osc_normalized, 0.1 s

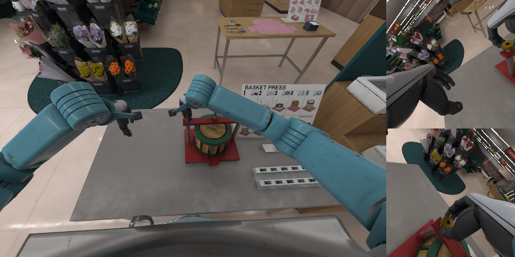R 509 1 261, 0 -1 -100, 96 27 0, 26, tips 15 25 124, 24 66 125, 6 67 125. L 419 200 316, 0 0 -100, -97 -22 0, 42, tips 15 -18 124, 24 -75 125, 6 -76 125. Base. Head -3 53. Camera 112 -4 696, 60 -3 -80, -5 -100 0

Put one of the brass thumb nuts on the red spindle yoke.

[0.000, 0.000, 0.000, 0.000, 0.000, 0.000, 0.77, 0.000, 0.000, 0.000, 0.000, 0.000, 0.000, 0.000, 0.000, 0.000, 0.000, 0.000, 0.000, 0.000, 0.000, 0.000, 0.11, 0.000, 0.000, 0.000, 0.000, 0.000, 0.000, 0.000, 0.000, 0.000, 0.000, 0.000, 0.000, 0.000, 0.000]
